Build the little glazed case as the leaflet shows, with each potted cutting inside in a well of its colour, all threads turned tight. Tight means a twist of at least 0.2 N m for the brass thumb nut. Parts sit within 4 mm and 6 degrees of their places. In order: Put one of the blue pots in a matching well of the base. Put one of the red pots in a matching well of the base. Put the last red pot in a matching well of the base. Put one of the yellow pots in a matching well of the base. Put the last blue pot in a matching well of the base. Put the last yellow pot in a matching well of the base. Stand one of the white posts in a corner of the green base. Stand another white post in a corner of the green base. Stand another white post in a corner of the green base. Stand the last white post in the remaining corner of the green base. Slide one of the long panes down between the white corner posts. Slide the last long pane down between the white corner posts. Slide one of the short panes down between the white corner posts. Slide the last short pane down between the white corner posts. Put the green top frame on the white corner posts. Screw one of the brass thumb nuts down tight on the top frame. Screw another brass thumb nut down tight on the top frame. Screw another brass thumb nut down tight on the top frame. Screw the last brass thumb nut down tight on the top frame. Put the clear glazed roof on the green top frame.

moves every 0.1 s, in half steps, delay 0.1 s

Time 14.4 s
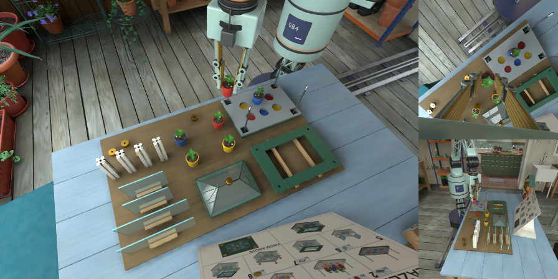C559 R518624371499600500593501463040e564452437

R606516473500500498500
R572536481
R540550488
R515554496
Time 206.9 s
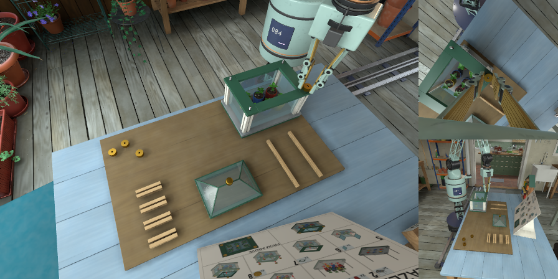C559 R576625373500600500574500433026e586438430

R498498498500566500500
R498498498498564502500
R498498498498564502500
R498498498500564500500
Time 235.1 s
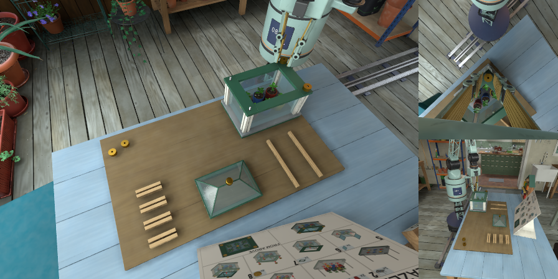C559 R562625405500600500595500468034e576431445

R500500500500418500500
R500500500500418502500
R500500500500416502500
R500500500500416500500
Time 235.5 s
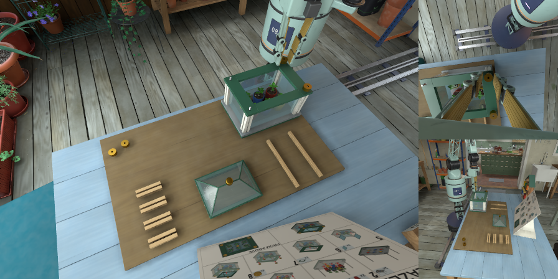C559 R562625405500600500596500528034e576431445

R500500500500416500500
R500500500500418500500
R500500500500418500500
R498500500500416500500
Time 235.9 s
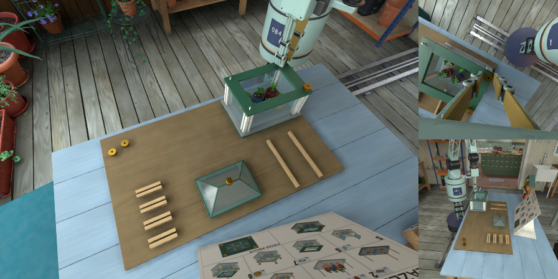C559 R563625405500600500562500578034e576431445

R500500500500416500500
R500500500500418500500
R500500500500418500500
R500500500500418500500
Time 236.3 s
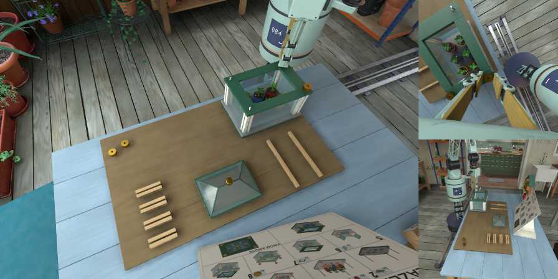C559 R562625405500600500506500600034e576431445

R500500500500416500500
R500500500500416500500
R500500500500418500500
R500500500500418500500
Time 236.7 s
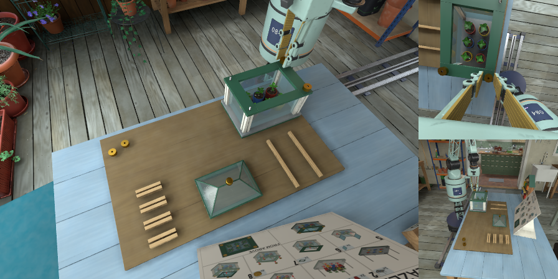C559 R562625405500600500447500585034e576431445

R500500500500432500500
R500500500500464500500
hold
hold
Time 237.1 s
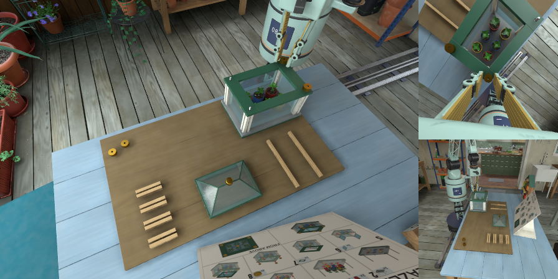C559 R562625405500600500418500558034e576431445

R500500502500536500486
R500500502500570500500
R500500500500584500500
R500500500500584500500
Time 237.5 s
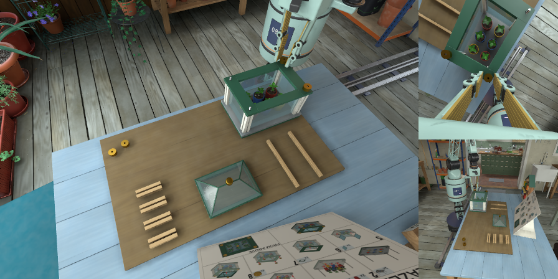C559 R562625405500600500441500581026e576431445

R500500500500584500500
R500500500500584500500
R500500498500584500494
R500500498500584500500
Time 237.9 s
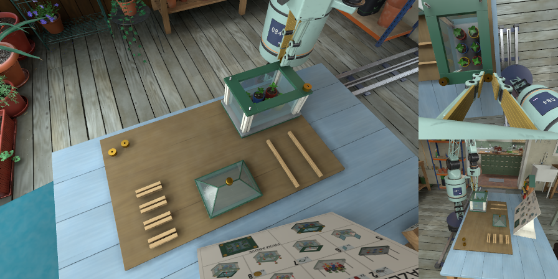C559 R562625405500600500499500600025e576431445

R500500498500582500500
R500500498500584500500
R500500498500584500500
R500500498500584500500
